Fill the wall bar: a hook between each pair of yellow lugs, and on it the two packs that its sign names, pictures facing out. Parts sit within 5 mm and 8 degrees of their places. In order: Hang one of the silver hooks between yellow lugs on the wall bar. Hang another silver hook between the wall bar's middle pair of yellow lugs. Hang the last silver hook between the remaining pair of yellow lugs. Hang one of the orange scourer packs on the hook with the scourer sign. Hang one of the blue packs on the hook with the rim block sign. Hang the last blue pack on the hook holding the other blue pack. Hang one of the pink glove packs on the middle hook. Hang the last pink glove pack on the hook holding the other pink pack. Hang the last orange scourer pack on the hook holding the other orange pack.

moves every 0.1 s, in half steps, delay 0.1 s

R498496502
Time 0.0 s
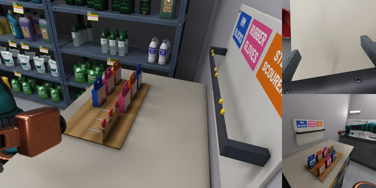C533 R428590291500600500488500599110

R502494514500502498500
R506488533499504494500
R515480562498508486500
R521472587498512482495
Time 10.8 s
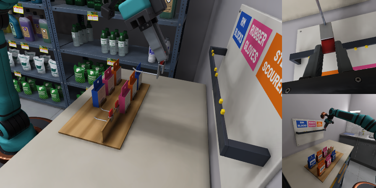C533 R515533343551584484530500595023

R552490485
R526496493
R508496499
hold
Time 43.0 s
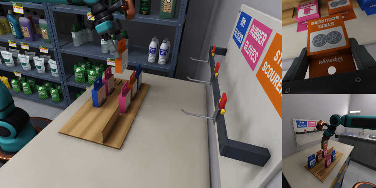C533 R484561415545588487527500596070

R532502375
R532502375
R532502375
R530500374
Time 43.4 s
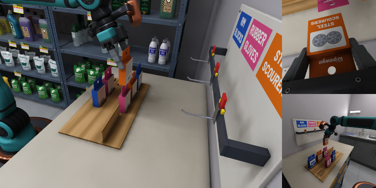C533 R490562392545588487527500596070

R529502375500502500500
R529500375
R530502376
R530500376
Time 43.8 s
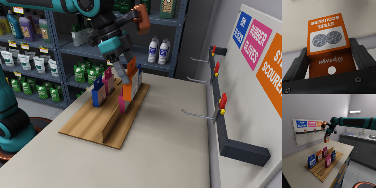C533 R495563369545589487528500596070

R530500376497502500500
R530500376
R531500377
R535500380
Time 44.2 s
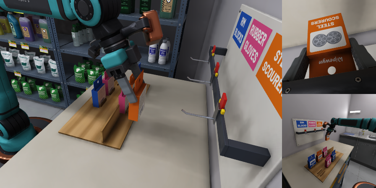C533 R501563347544589487529500596070

R543500386
R558500406
R569498429
R564498457
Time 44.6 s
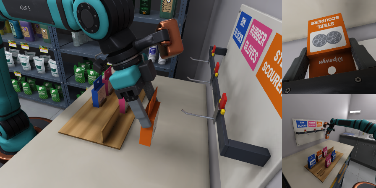C533 R510564327544589487529500596070

R549496478
R524494492
R510494500
hold
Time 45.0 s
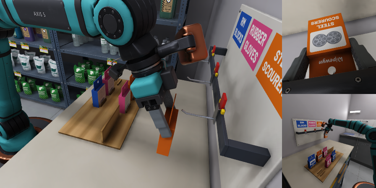C533 R518564323544589486529501596070

hold
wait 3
R497496505
hold
hold
